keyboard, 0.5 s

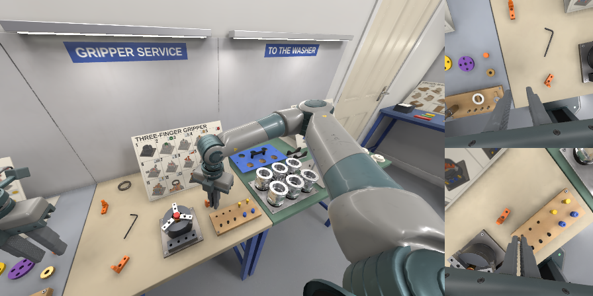R -30 502 349, 0 100 1, 91 0 -42, 7. L -434 427 159, 0 100 1, 93 0 36, 34. Base. Camera 588, 0 57 82, 100 0 0

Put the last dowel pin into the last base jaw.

R> a78 r25 s9 q19 x6
